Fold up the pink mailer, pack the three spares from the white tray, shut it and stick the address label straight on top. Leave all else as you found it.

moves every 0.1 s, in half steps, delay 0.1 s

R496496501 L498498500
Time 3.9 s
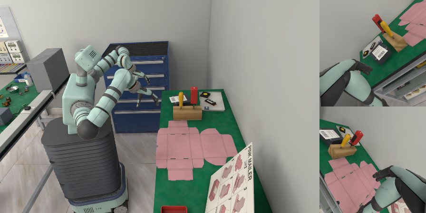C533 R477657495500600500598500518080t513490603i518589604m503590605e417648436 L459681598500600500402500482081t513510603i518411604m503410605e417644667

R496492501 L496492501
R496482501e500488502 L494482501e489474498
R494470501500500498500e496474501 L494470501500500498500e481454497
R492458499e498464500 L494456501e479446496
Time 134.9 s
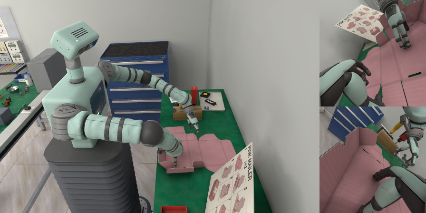C533 R514727467502600502532497595080t513489603i517589604m503590605e488628402 L540717508506599489451512586031t513491591i513430592m506464562e470656572

L507550539500492500500
L506550534500492500500
L503540520
Rm499503501 L500530510502498500500
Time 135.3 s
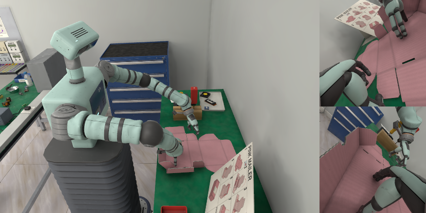C533 R514727467502600503532497595080t513490603i517589604m503590605e488629401 L541725514506599489448513584031t513491591i513430592m506464562e468661571

L501522504
L502512500
L502504498
L501502494
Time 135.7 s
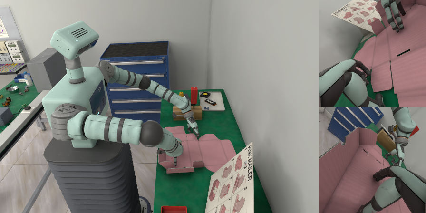C533 R514727467502600503532497595080t513490603i517589604m503590605e488629401 L541730515506599490447512584031t513491591i513430592m506464562e467663569

L502502489
L502502489
L501502492
L501498494t501501501
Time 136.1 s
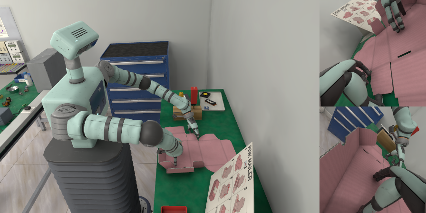C533 R514727467502600503532497595080t513490603i517589604m503590605e488629401 L541730513506599490447512584031t512491591i513430592m506464562e468663569

L501494496
L501492496
L500490498
L500488498t502499499
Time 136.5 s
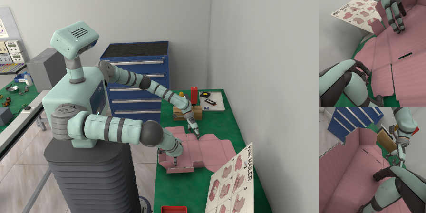C533 R514727467502600503532497595080t513490603i517589604m504589605e488629401 L541729513506599490447512584033t512492592i513430592m506464562e468663569

Rm499503500 L499486496
Rt501503500 L501484494t503498499
L501484494t503498499
L501484492
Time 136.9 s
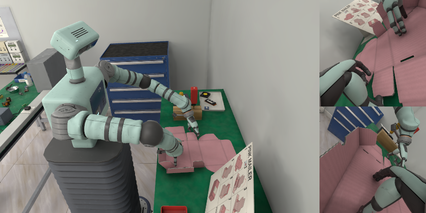C533 R514727467502600503532497595080t513489603i517589604m504589605e488629401 L541727513507599490447512584033t512492592i513430592m506464562e468661570

L500482490
L500480486t503497499
Rt500503501 L501478484
L501478480
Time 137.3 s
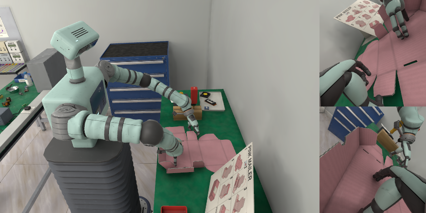C533 R514727467502600502531497595080t513489603i517589604m503589605e488628402 L541723512507599490447512584032t511492591i513430592m506464562e468659571

Rm499504502 L502480475
Rt501504502 L501480471t504498499
Rt501505502 L502482465
Rt501505502 L502486463t504498499
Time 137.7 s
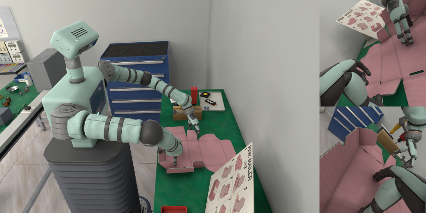C533 R514727467502600502532497595080t513490603i517589604m503589605e488629402 L541718508507599490447512584031t512491591i513430592m506464562e470657571

Rt501505501 L501490461e514492489
L503498459
L503502461t502502500
Rt501503501 L502506463
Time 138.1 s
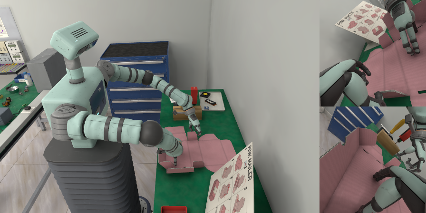C533 R514727467502600503532497595080t513491604i517589604m503590606e488628401 L541715499506599490447512584028t515488590i513430592m506464562e474655568

Rm499503500 L502512465t501504501
L502518467t500503501
Rt500503501 L501520469t499502501
L502524475
